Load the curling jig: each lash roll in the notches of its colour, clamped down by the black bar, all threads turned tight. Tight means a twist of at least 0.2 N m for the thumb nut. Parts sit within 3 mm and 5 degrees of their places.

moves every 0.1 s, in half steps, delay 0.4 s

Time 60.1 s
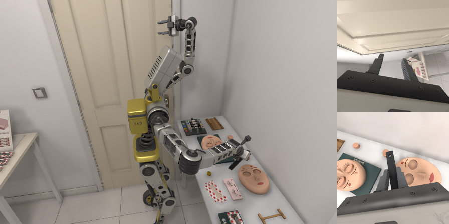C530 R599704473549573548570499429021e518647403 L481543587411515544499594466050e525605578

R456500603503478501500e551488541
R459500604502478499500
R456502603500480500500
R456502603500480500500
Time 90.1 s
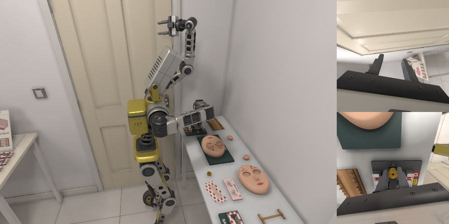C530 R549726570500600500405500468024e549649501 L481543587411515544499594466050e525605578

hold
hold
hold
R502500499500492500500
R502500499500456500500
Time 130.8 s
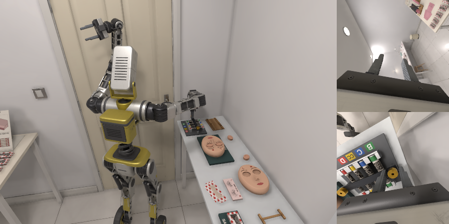C530 R543725614500600500495500600034e544650545 L374543554422515439530594485050e402605590

R499500498500416500500
R500500500499458498500
hold
hold
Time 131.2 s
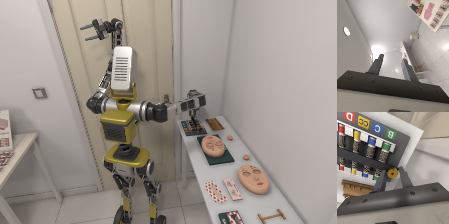C530 R543725614500600500419500559034e544651545 L374543554422514439530594484050e402605590

R500500500500500500492
hold
R500500500500500500492
hold
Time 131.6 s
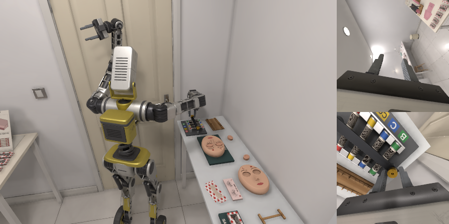C530 R543725614501600500410500543034e544651545 L374543554422515439530594485050e402605590

hold
hold
R500500500501524502492
R500500500501566502500
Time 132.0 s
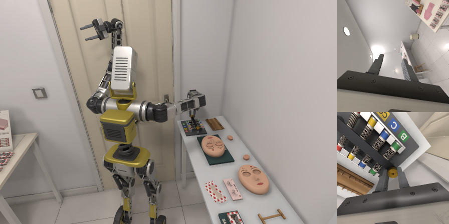C530 R543725614501600500410501543024e544651545 L374543554422515439530594485050e402605590

R500500500500596500500
R498500501500606500500
R498500501500606500500e498490501
R498500501500606500500
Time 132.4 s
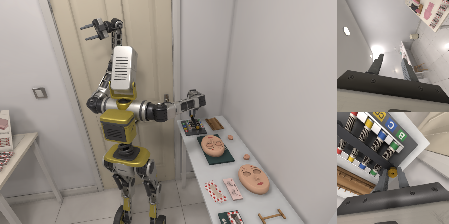C530 R543725614500600500421500561024e544651545 L374543554422515439530594485050e402605590

R498500501500608500500
R500500500500608500500
R500500500500606500500
R498500501502606499500
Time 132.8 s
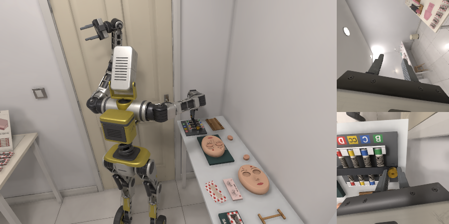C530 R543725614500600500477500597024e544650545 L374543553422515439530594485050e402605590

R498500501502608499500
R498500501500608500500e499492503
R498500501500608500500
R498500501500606500500
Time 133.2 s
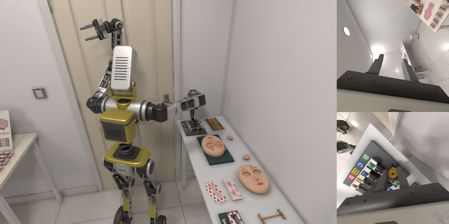C530 R543725614500600500552500585024e544650545 L374543554422515439530594485050e402605590

R500500500500606500500
R500500500500608500500
R500500500500608500500
R498500501500608500500
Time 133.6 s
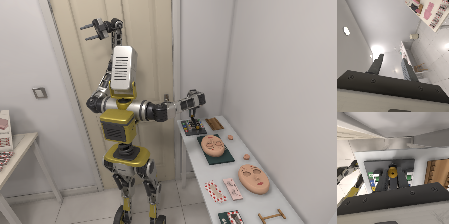C530 R543725614500600500599500513024e544649545 L374543554422515439530594485050e402605590

R498500501500606500500e499492503
R500500500500606500500
R500500500500608500500
R500500500500608500500
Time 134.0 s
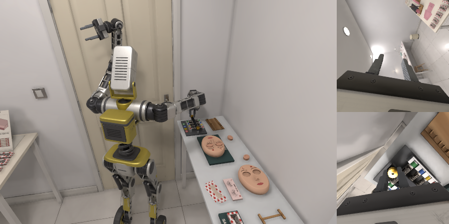C530 R543725614500600500579500439024e544649545 L374543554422515439530594485050e402605590

R500500500500608500500
R500500500500606500500e496492506
R500500500500606500500
R500500500500608500500
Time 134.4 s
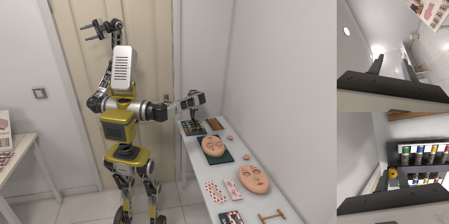C530 R543725614500600500513500401024e544647545 L374543554422515439530594484050e402605591

R500500500500608500500
R500500500500608500500
R500500500500584500500
R500500500500542500500
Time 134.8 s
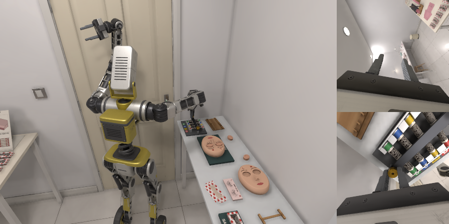C530 R543725614500600500448500415024e544646546 L374543554422515439530594485050e402605590

hold
hold
R500500500500500500510
hold
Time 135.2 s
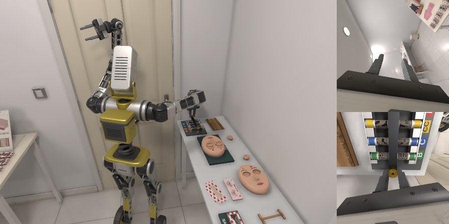C530 R543725614500600500406500465024e543646546 L374543554422515439530594485050e402605590

hold
hold
R500500500500492500500
R500500500500456500500
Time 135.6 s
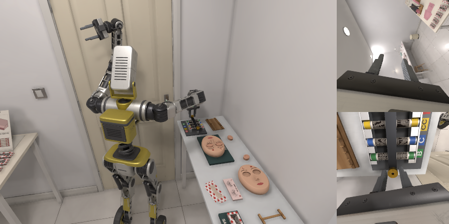C530 R543725614500600500406500467034e543646546 L374543554422515439530594485050e402605590

R500500500500416500500e499500503
R500502500500398500500
R500500500500394500500
R500500500500392500500
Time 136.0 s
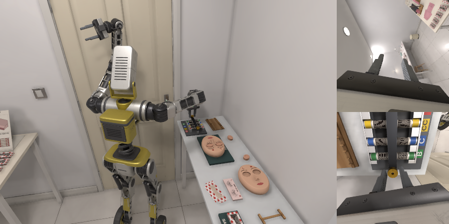C530 R543725614500600500408500462034e543646546 L374543554422515439530594485050e402605590

R500500500500392500500
R500500500500394500500
R500500500500394500500
R500500500500392500500
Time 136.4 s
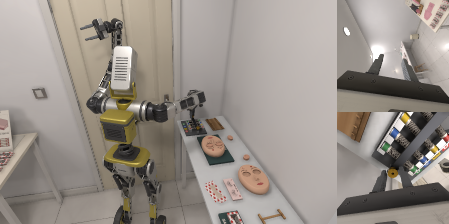C530 R543725614500600500467500406034e544647546 L374543554422515439530594484050e402605590

R500500500500392500500e498498501
R500500500500392500500
R500500500500392500500
R500500500500394500500
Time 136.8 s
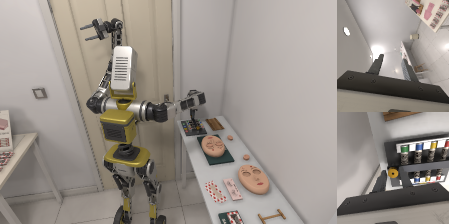C530 R543725614500600500544500410034e544648546 L374543554422515439530594485050e402605590

R500500500500394500500
R500500500500392500500
R500500500500392500500
R500500500500394500500
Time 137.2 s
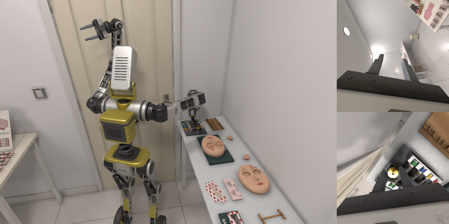C530 R543726614500600500591500458034e544648546 L374543554422515439530594485050e402605590

R500502500500394500500
R500500500500392500500e501498497
R500500500500392500500
R500500500500392500500
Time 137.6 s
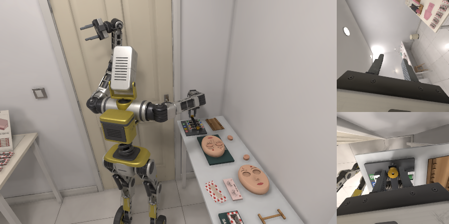C530 R543725614500600500594500535034e544649545 L374543554422515439530594485050e402605590

R500500500500394500500
R500500500500394500500
R500500500498392501500
R500500500498392501500
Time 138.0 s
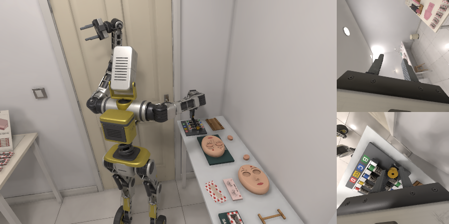C530 R543726614501600500532500595034e544650545 L374543554422515439530594485050e402605590

R500500500500392500500e500496500
R500500500500394500500
R500500500500400500500
R500500500500436500500
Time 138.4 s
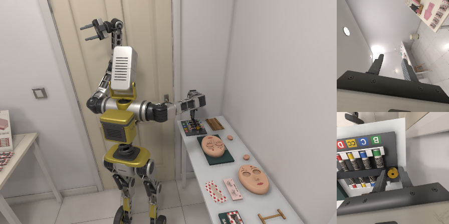C530 R543725614500600500456500590034e544651545 L374543554422515439530594485050e402605590

R502500499500476500500
R500500500
R500500500500500500492
hold
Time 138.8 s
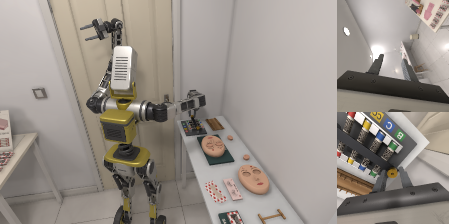C530 R543726614500600500411500546034e544651545 L374543554422515439530594485050e402605590

R500500500500500500492
hold
R500500500500508500500
R500500500500544500500
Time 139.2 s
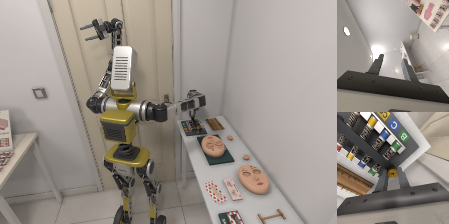C530 R543725614500600500409500542026e544651545 L374543554422515439530594485050e402605590

R500500500500584500492
R500500500500604500500
R498500501500606500500
R498500501500608500500e498492505
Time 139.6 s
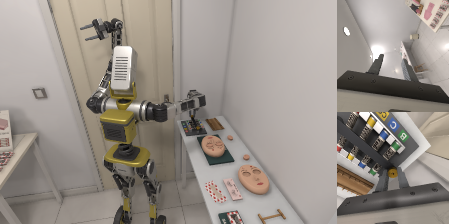C530 R543725614500600500412500547024e544651545 L374543554422515439530594485050e402605590

R498500501500608500500
R498500501500606500500
R498500501500606500500
R498500501500608500500
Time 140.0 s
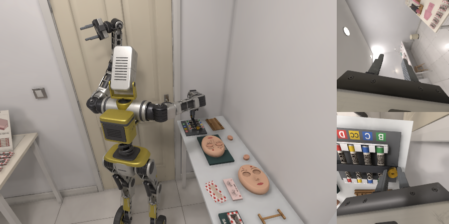C530 R543726614500600500467500594024e544651545 L374543554422515439530594485050e402605590

R498500501500608500500
R498500501500608500500
R498500501500608500500e499492503
R498500501500606500500
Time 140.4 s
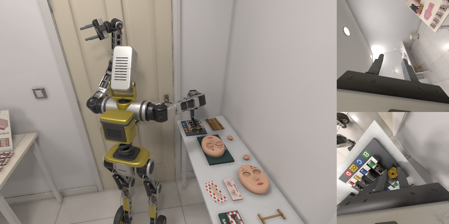C530 R543726614500600500552500585024e544650545 L374543553422515439530594485050e402605590

R498500501500606500500
R498500501500608500500
R498500501500608500500
R500500500500606500500
